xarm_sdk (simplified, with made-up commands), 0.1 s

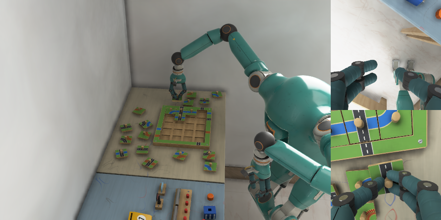R 363 -620 63, 0 0 -100, 82 -57 0, 2, tips 0 -10 146, 12 9 147, -12 11 147. L 403 242 140, 0 1 -100, 0 -100 -1, 27, tips 0 23 145, 12 -21 146, -12 -21 146. Base. Camera 1078 1054 1199, -29 -77 -56, -93 37 -2
right.set_servo_cartesian([362.6, -619.7, 62.7, 179.9, -0.2, 55.0])
right.set_gripper_position(16)
right.move_thumb(0.0, -9.6, 145.7)
right.move_index(11.5, 9.3, 146.6)
right.move_middle(-11.5, 10.6, 146.9)
left.set_servo_cartesian([403.2, 242.2, 139.7, -179.3, -0.2, 0.2])
left.set_gripper_position(183)
left.move_thumb(0.0, 23.0, 145.3)
left.move_index(11.5, -21.2, 146.1)
left.move_middle(-11.5, -21.2, 146.1)
base.move(0.0, 0.0, 0.0)

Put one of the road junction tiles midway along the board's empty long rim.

right.set_servo_cartesian([357.1, -568.9, 76.7, 180.2, -0.4, 54.2])
right.set_gripper_position(0)
right.move_thumb(0.0, -7.8, 144.8)
right.move_index(11.5, 7.7, 146.0)
right.move_middle(-11.5, 8.8, 146.1)
left.set_servo_cartesian([403.2, 242.4, 139.6, -179.3, -0.2, 0.2])
left.set_gripper_position(184)
left.move_thumb(0.0, 23.3, 145.5)
left.move_index(11.5, -21.7, 146.0)
left.move_middle(-11.5, -21.7, 146.0)
